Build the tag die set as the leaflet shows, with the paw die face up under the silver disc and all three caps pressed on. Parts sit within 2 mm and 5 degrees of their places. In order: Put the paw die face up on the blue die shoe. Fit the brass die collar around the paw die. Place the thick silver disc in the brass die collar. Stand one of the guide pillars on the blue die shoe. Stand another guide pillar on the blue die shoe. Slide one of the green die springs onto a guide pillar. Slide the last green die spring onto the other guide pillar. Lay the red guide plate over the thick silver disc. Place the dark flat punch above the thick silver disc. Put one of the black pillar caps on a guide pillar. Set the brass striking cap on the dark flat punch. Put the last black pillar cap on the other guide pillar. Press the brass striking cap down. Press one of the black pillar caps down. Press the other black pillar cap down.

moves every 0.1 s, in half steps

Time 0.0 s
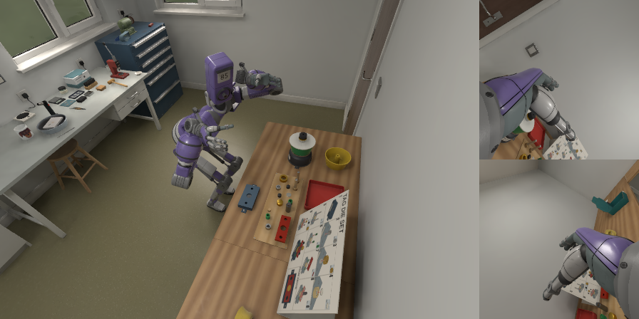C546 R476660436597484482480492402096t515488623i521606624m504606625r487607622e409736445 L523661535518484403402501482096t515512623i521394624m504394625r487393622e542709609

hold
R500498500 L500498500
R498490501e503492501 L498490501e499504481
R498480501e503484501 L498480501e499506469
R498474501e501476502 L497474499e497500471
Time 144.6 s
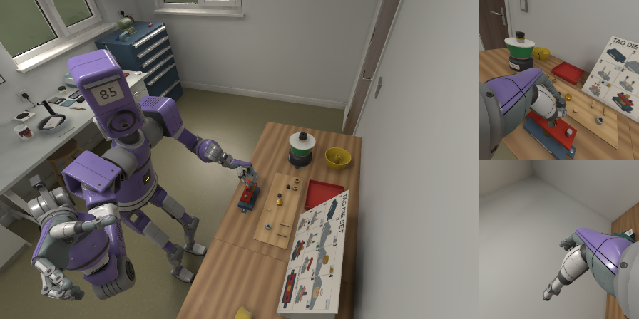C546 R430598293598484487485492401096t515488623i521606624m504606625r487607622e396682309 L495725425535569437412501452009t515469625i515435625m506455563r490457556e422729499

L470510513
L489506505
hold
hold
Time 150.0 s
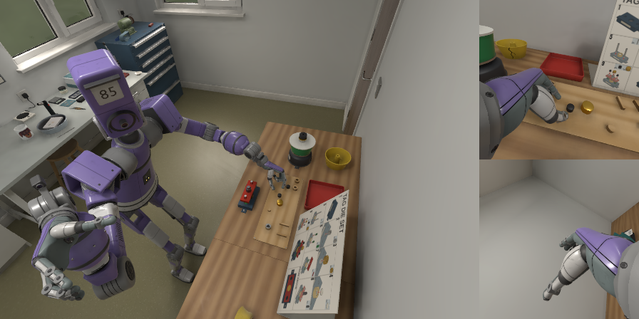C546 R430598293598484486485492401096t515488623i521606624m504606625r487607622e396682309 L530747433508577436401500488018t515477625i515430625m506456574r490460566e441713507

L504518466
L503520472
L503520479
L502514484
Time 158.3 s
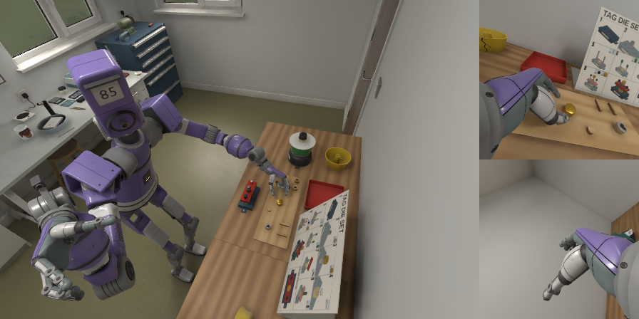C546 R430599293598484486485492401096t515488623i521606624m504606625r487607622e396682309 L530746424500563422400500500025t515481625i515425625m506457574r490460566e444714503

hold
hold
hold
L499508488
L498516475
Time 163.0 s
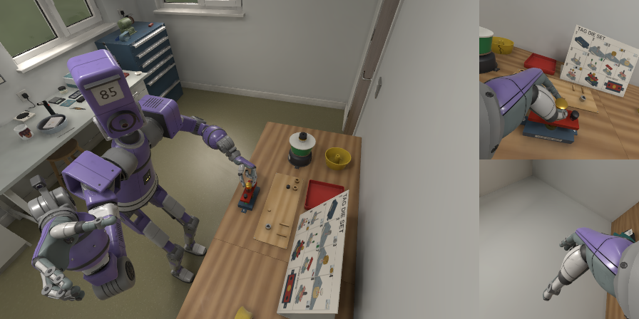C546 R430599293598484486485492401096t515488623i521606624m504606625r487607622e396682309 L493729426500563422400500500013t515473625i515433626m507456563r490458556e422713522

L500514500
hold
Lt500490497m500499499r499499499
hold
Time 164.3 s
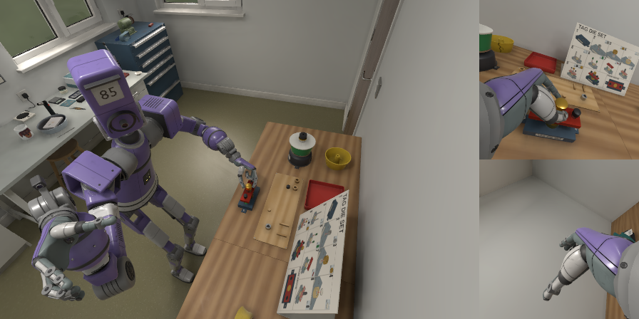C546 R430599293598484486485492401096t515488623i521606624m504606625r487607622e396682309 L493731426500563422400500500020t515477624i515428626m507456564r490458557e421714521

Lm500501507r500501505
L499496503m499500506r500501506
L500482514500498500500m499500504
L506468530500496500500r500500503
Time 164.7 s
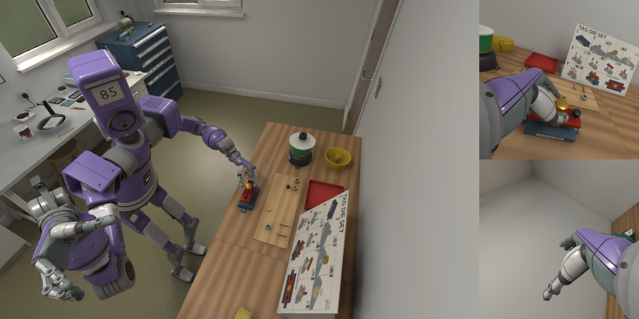C546 R430599293598484486485492401096t515488623i521606624m504606625r487607622e396682309 L493730427500563422400500500023t515480624i515426626m506456572r490460564e421713523

L522460550500490500500m500500502
L541464561500484500500r500500501
L564490556500480500500
L581522542500478500500
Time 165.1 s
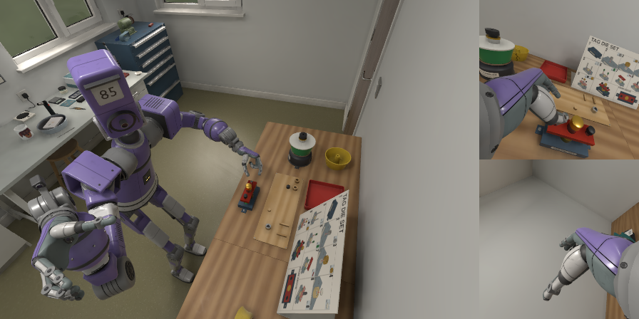C546 R430598293598484487485492401096t515488623i521606624m504606625r487607622e396682309 L502724439509563423401500489023t515480624i515426626m506457574r490460566e422708527

L586542527500480500500
L587552518500482500500
L585556515500482500500
L584558513500480500500
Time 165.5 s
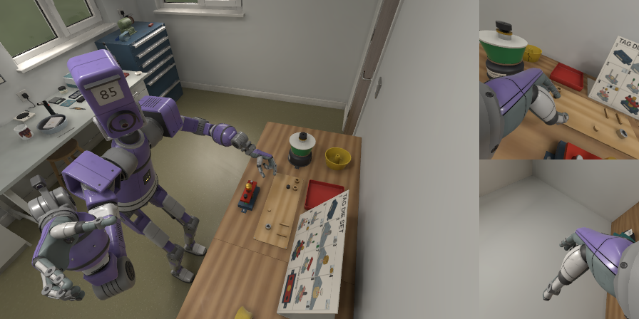C546 R430599293598484486485492401096t515488623i521606624m504606625r487607622e396682309 L521734444519563424403499476023t515480624i515426626m506457574r490460566e427714518

L581556513502480499500
L576552512502482499500
L559542509502488499500
L539526505502492499500
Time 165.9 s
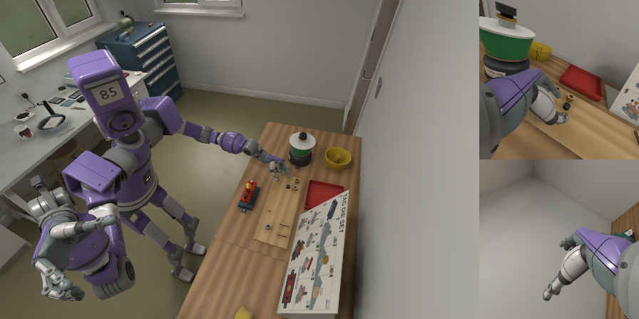C546 R430599293598484486485492401096t515488623i521606624m504606625r487607622e396682309 L537745447527563427407500465023t515480624i515426626m506457574r490460566e434719508

L521512503
L506504501
L500502500500498500500
hold
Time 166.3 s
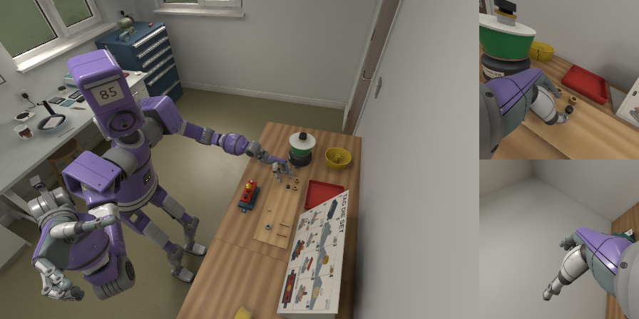C546 R430599293598484486485492401096t515488623i521606624m504606625r487607622e396682309 L540747447529563428407500462023t515480624i515426626m506457574r490460566e435719505

L500500500
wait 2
L504506488t500499500i500502500
L508514476t501489498i501512497m500500499r500500499
L510520472t500498500i500504500m500500501r499500500
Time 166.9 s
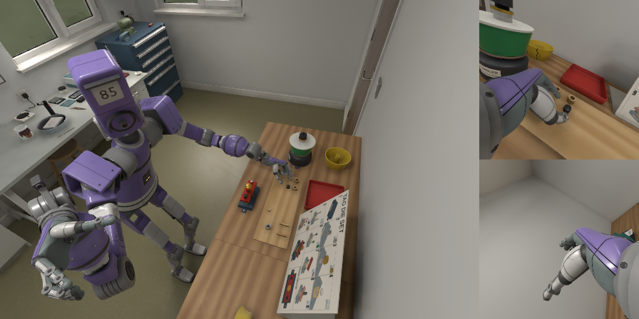C546 R430599293598484486485492401096t515488623i521606624m504606625r487607622e396682309 L541748445529563428407500462019t515477624i515430625m506457574r490460566e436720503

L511518473t501494499i501507499m500500499
L508516480t501483495i502518495m500500498r500500498
L507512486t500498500i500503500m500499500r501500500
L504506492t500506502i499492502m500500501
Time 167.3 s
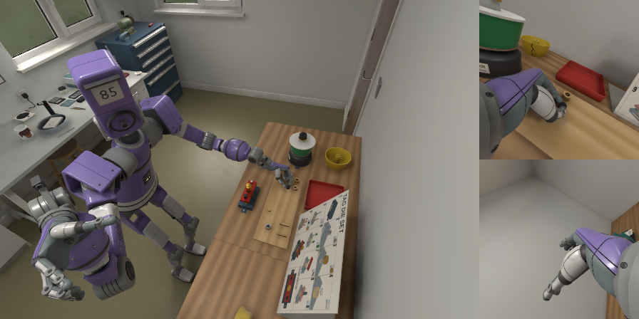C546 R430599293598484486485492401096t515488623i521606624m504606625r487607622e396682309 L543751440529563428407500462003t516467622i516441623m506456573r490460564e438722498

Lt499510503i498488503m500500502r500500502
Li499493501
Lt500502500i500498500
hold
Li500501500
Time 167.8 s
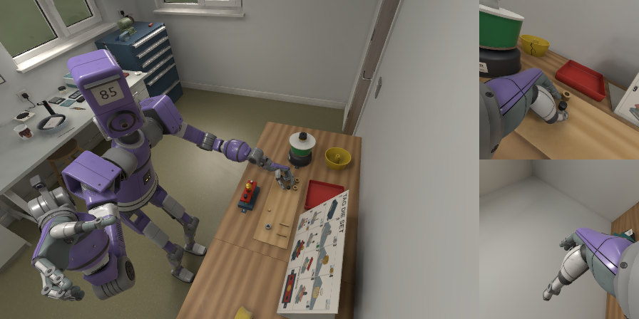C546 R430599293598484486485492401096t515488623i521606624m504606625r487607622e396682309 L543752440529563428407500462017t515476624i515431626m506456574r490460566e438722497

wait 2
Lt500495500i500506500
Li500507500
Lt500495500i500507500
Lt500496500i501507500
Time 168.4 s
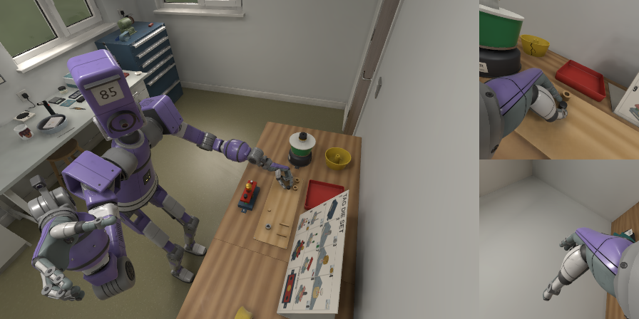C546 R430599293598484486485492401096t515488623i521606624m504606625r487607622e396682309 L543752440529563428407500462008t515471624i515438626m506456574r490460566e438722497

Lt500496500i501507500
Lt500496500i501507500
Lt500498499i500504498
Lt500493498i501508497m500500497r500500497
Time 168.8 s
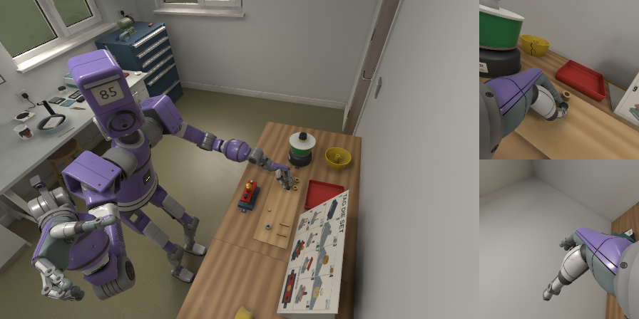C546 R430599293598484486485492401096t515488623i521606624m504606625r487607622e396682309 L543752440529563428407500462006t515470625i516442626m506456574r490460566e438722497

L493492500500502500500e499494513
L483476500t500491498i501507498m500500497r500500497e496492522
L463462499500506500500t501491498i501507498m500500497r500500497e482494534
L437456496500512500500m500500497r500500497
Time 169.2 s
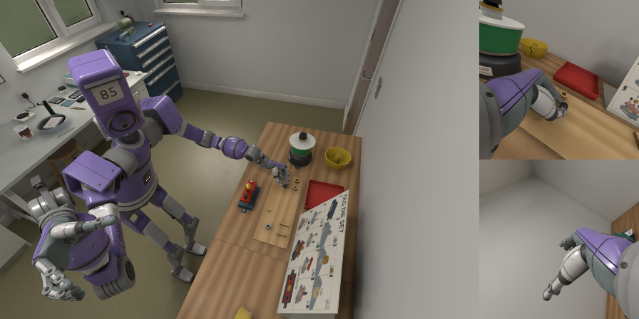C546 R430599293598484487485492401096t515488623i521606624m504606625r487607622e396682309 L537746439527563427406500465004t515469624i516443626m506456570r490460562e436721502

L417454495500514500500m500500497r500500497
L409454494500516500500
L407456495498516501500m500500497r500499498
L406456493498516501500
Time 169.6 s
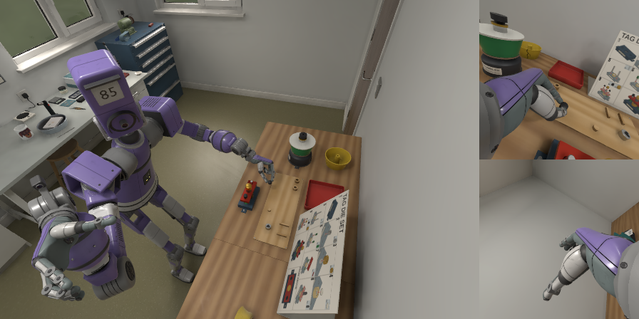C546 R430599293598484487485492401096t515488623i521606624m504606625r487607622e396682309 L517736438519563425403500475004t515469624i516443626m506456567r490459559e426719513

L409460494500516500500
L409464494500518500500m500499498r500499498
L423476494498516501500e467470544
L449494496498510501500e476480528
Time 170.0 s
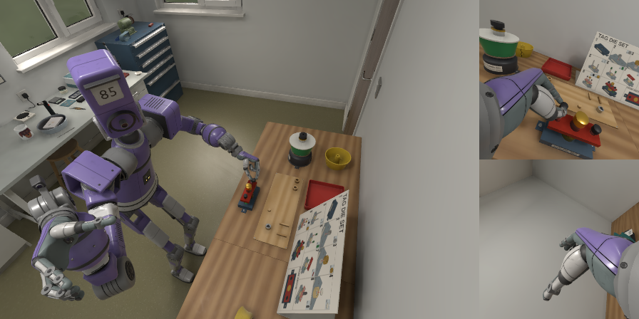C546 R430598293598484487485492401096t515488623i521606624m504606625r487607622e396682309 L499730437511563423401500486005t515469624i516443626m506455565r490458557e418714523

L473504499500506500500
L490504500
hold
L500502500
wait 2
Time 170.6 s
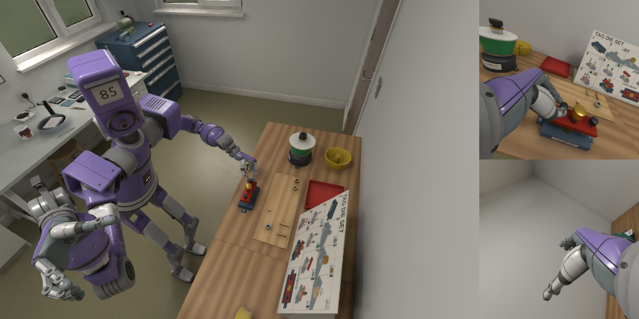C546 R430599293598484486485492401096t515488623i521606624m504606625r487607622e396682309 L497731437510563423401500488005t515469624i516443626m506455565r490458557e416712525

hold
L504502507t502493498i501507498
L508506512t502494498i501506498m500501500r500500501
L507504510m500501501
Li501505498
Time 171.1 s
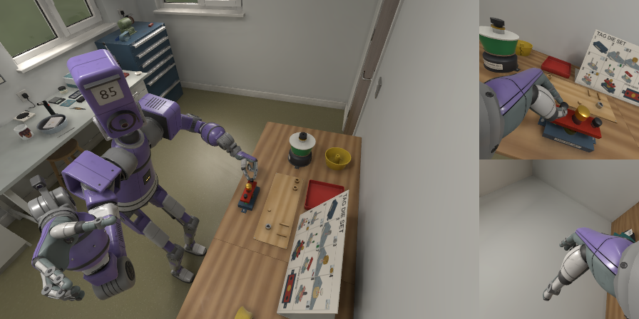C546 R430599293598484486485492401096t515488623i521606624m504606625r487607622e396682309 L498732439510563423401500488005t516469624i516443626m506456565r490458558e416711526

L500500500t500494499m500500501r500500501
Lm500500501
Lr500501501
Lr500501501
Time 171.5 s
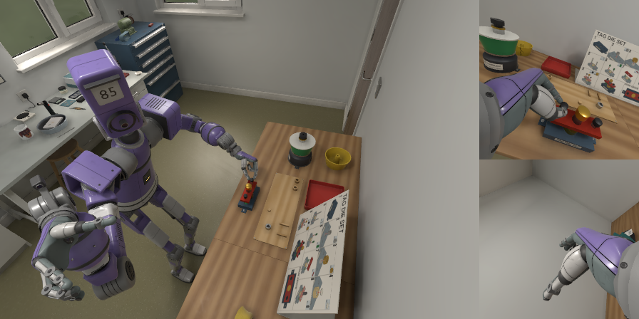C546 R430599293598484486485492401096t515488623i521606624m504606625r487607622e396682309 L498732439510563423401500488005t516469625i516442625m507456566r490458559e416711526

Lm500500501
Lr500500501
hold
L500506500
L499512498
L499514498
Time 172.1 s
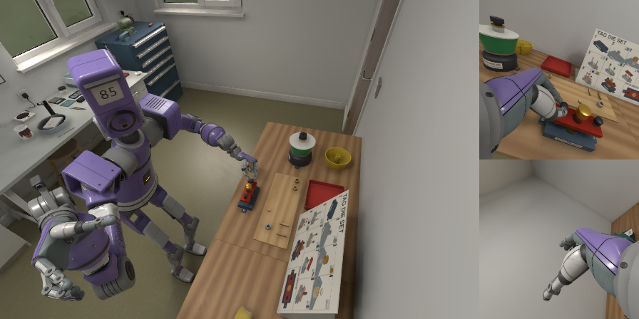C546 R430599293598484486485492401096t515488623i521606624m504606625r487607622e396682309 L498733438510563423401500488005t516469625i516442625m507456567r490459560e415712526

L500514500
hold
hold
hold
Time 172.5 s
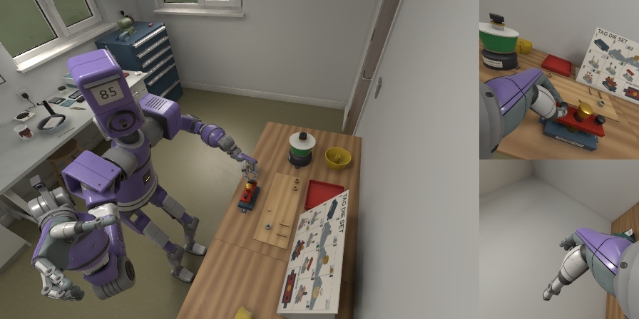C546 R430599293598484486485492401096t515488623i521606624m504606625r487607622e396682309 L498735439510563423401500488005t516469625i516442625m507456567r490459560e415712525

L500502500t500497499i500502499
Lt500501500i500501500
L500502500i500499500
Lt500502500i500499500
Lt500502500i500498500
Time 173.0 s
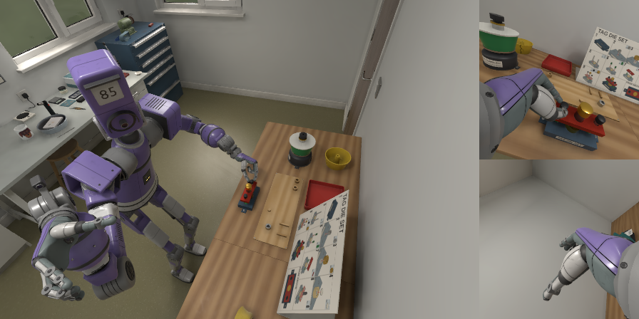C546 R430599293598484486485492401096t515488623i521606624m504606625r487607622e396682309 L498735439510563423401500488007t516471625i516441626m507456567r490459560e415713525

Lt500503500i500497500
Lt499507500i499490500m500500502r500501502
Lt499505500r500501504
Lt499502500i499493500m500500502r500501505
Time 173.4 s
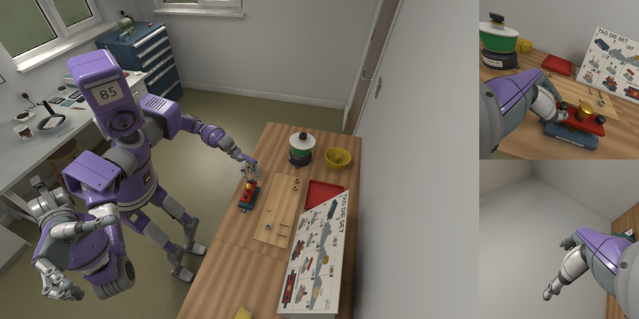C546 R430599293598484486485492401096t515488623i521606624m504606625r487607622e396682309 L498735439510563423401500488017t515477625i515433626m507456569r490460562e415713525

Lm500500502
L499498498502502499500m500500502r500500502
L499494496507506496500m500500502
L500490493512512492500m500500502
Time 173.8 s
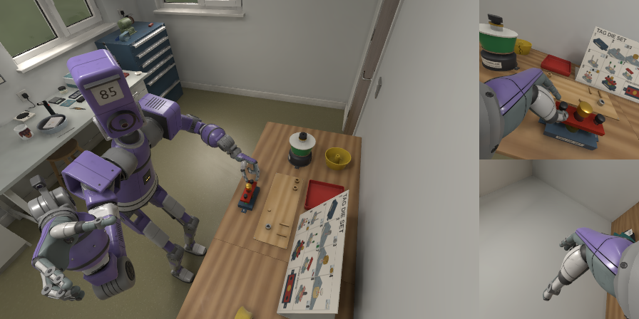C546 R430599293598484486485492401096t515488623i521606624m504606625r487607622e396682309 L497734438509565424401502490018t515476625i515430626m507456571r490460565e415712526

L498486489518518490500
L497484488523522487500m500500502
L497482488524522486500
L497482488524522486500
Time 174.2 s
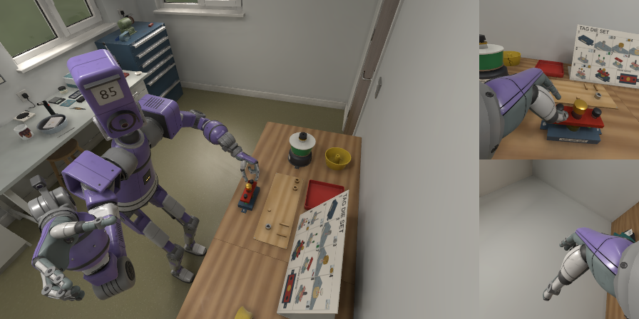C546 R430599293598484486485492401096t515488623i521606624m504606625r487607622e396682309 L497731436505575434401511505018t515476625i515430626m507456573r490460566e423706528

L497482485524524486500
L497482485524524486500
L497482488524524486500
L497482488524522486500
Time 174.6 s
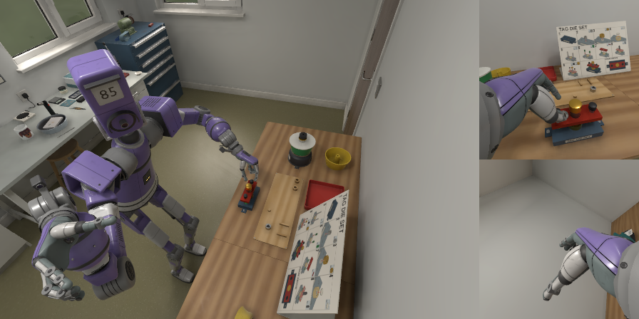C546 R430599293598484486485492401096t515488623i521606624m504606625r487607622e396682309 L496728434503586448405519525018t515476625i515430626m507456574r490460566e430700528

L495482486524522486500
L495484486524524486500
L495484486524524486500
L494482485523524487500
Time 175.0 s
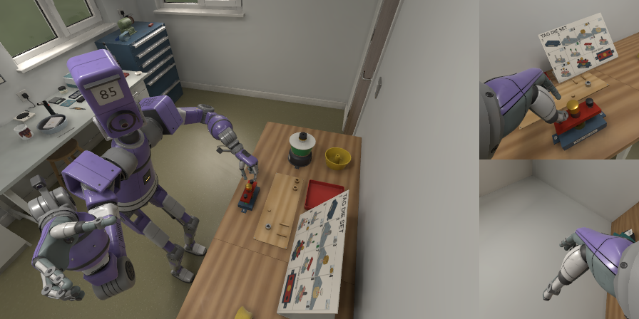C546 R430599293598484486485492401096t515488623i521606624m504606625r487607622e396682309 L495725431506593464414522545018t515476625i515430626m507456574r490460566e437697526

L494482485523522487500
L497486488521520488500
L497490492515516490500
L498494494508508494500
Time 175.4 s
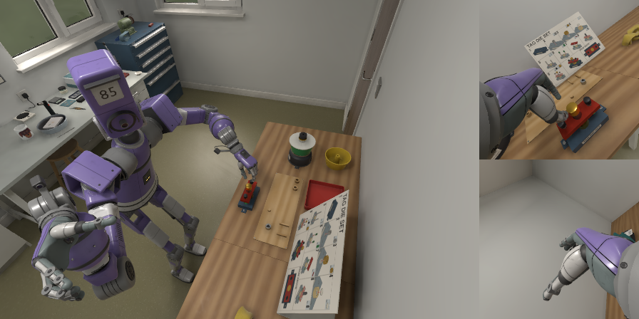C546 R430599293598484486485492401096t515488623i521606624m504606625r487607622e396682309 L494722429510597478423522561018t515476625i515430626m507456574r490460566e442696523

L498496497
hold
L500500500500500500500
hold
Lt502499500i500498500m499500501
Lt523489499i500485500m499501510r500501504
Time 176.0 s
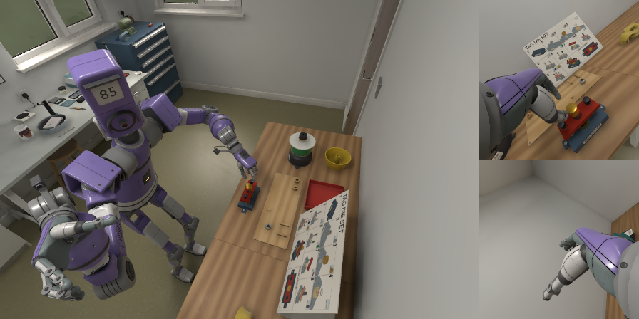C546 R430599293598484486485492401096t515488623i521606624m504606625r487607622e396682309 L494721429511597479424522562018t517476625i515429626m506456575r490460566e443696522

Lt545469488i503456493m497482540r499497526
Lt548450472i507439479m497432549r496461552
Lt526441458i508450476m499400521r493408536
Lt495448460i509472480m501411485r494405505
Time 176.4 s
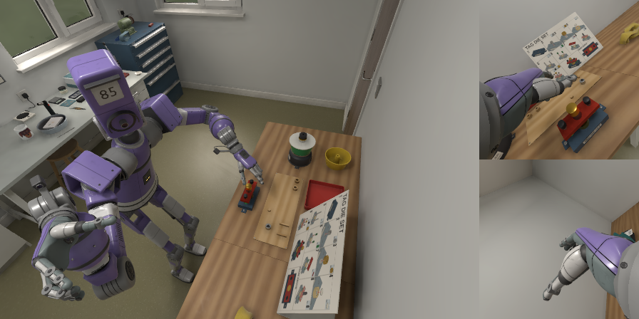C546 R430599293598484486485492401096t515488623i521606624m504606625r487607622e396682309 L494721429510597479424522562034t571419591i522365605m503374622r484396621e443696522

Lt487468474i506488489
Lt492488490i502497497m500487488
Lt498502503i495516514m499513510r500501501
Lt496518511i490548528m499557522r501532516
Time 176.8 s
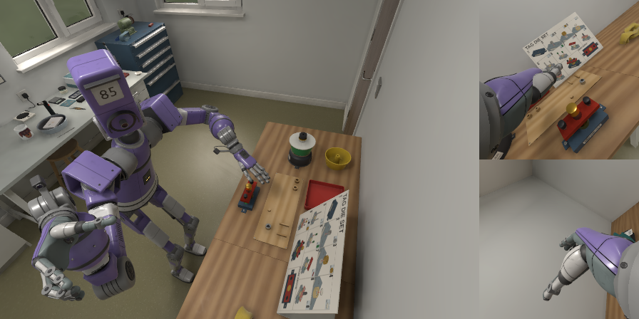C546 R430599293598484486485492401096t515488623i521606624m504606625r487607622e396682309 L494721429510597479424522562022t558400578i523368609m504358612r483364605e443696522

Lt487532513i493579524m501595497r505581506
Lt475542504i497573510m502586463r507590465
Lt470540494i500543499m502547451r505559448
Lt478528493i500514497r502518464
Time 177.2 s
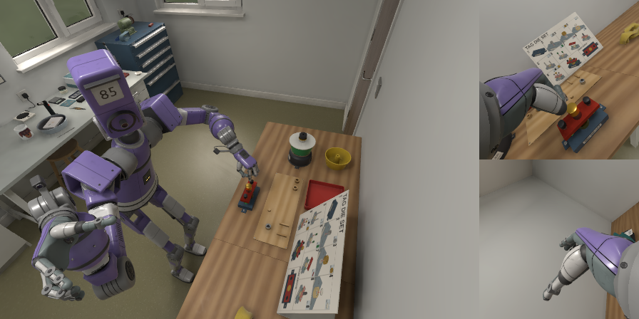C546 R430599293598484486485492401096t515488623i521606624m504606625r487607622e396682309 L494721429510597479424522562000t530447584i517447626m506456580r490460574e443696522

Lt489513497i500503499
Lt496503499i500504499m500500497r500500495
L499504498t498502499i500502499
L497512492i500502499
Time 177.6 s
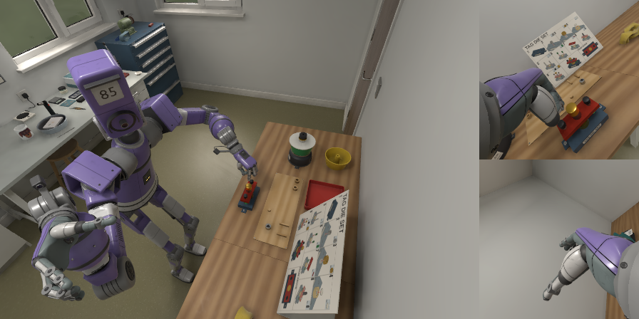C546 R430599293598484486485492401096t515488623i521606624m504606625r487607622e396682309 L494722429511597479424522562000t523455581i517452625m506456575r490460567e443696522

L497518488t498501499
L497520485
L498518489
L498518497
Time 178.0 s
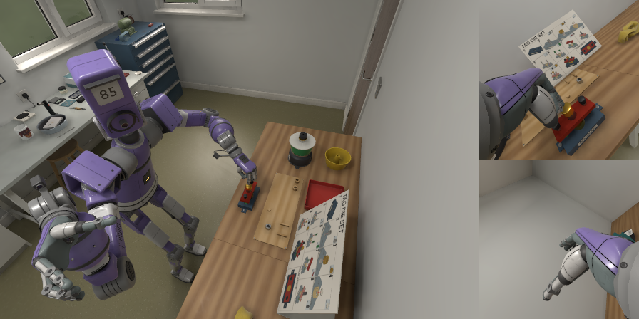C546 R430599293598484486485492401096t515488623i521606624m504606625r487607622e396682309 L493726426510597479424521562000t521456580i517452624m506456575r490460566e443700520

L498518501
L499520503
L499520503i499497501
L498524504
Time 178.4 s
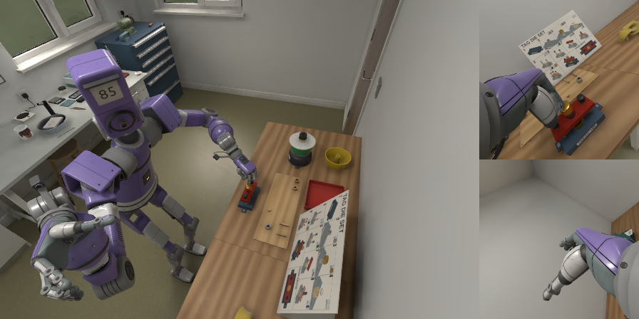C546 R429598293598484486485492401096t515488623i521606624m504606625r487607622e396682309 L493728426512597478425523561000t521456580i517452624m506456575r490460566e441700520

L498530504
L499534506
L499536506
Li500498501
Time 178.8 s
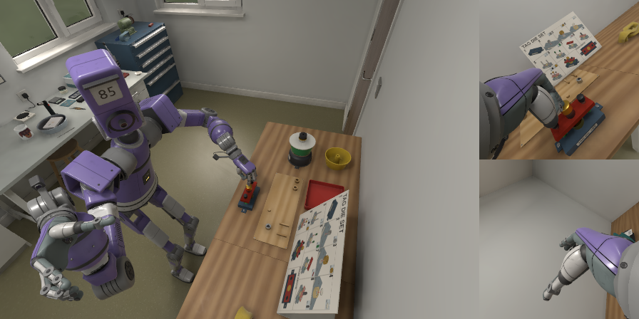C546 R429599293598484486485492401096t515488623i521606624m504606625r487607622e396682309 L493728426513596477425525561000t521456580i517451625m506456575r490460566e441700521

hold
Li500499500
L499528503i500502499
L500514500
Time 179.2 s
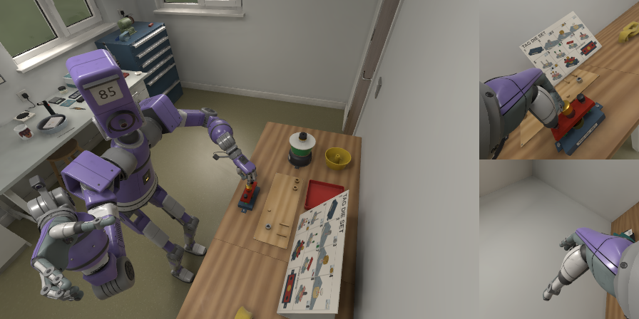C546 R429599293598484486485492401096t515488623i521606624m504606625r487607622e396682309 L493728426512597477425524561000t521456580i517452624m506456575r490460566e441700521

L501502497i500499500
L501490497
L499482498
Li500501500
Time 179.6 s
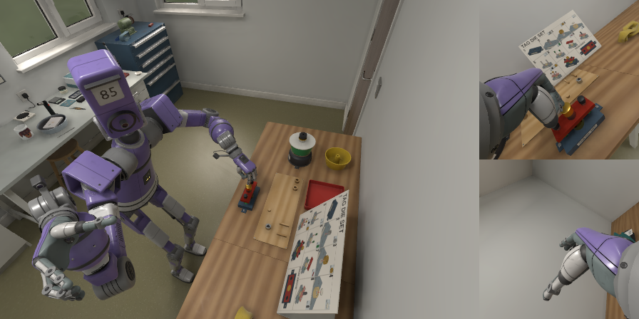C546 R430598293598484486485492401096t515488623i521606624m504606625r487607622e396682309 L493725426510597479424522562000t521456580i517451624m506456575r490460566e442700520

L500496500i500501500
hold
hold
L495500486
L490502471
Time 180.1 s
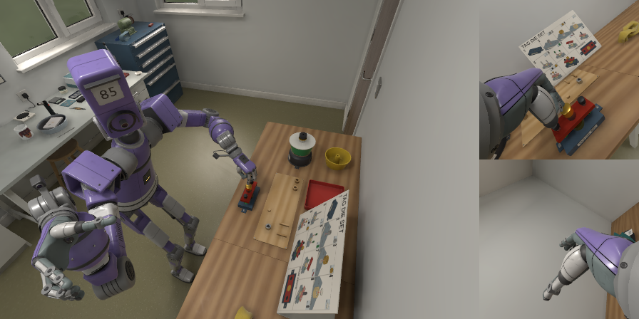C546 R430598293598484486485492401096t515488623i521606624m504606625r487607622e396682309 L493725425511597479424522562000t521456580i517452624m506456575r490460566e443701519

L485508457
L482514452
L486518466
L493522483e502510489
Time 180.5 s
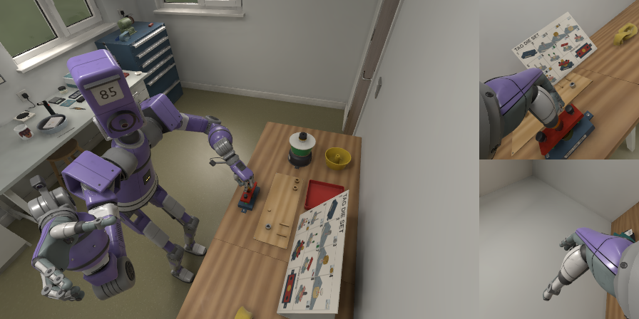C546 R430599292598484486485492401096t515488623i521606624m504606625r487607622e396682309 L490728416511597479424521562000t521456580i517452624m506456575r490460566e445707511

L498522494e499504498
L500520500
L498520501
L497518502
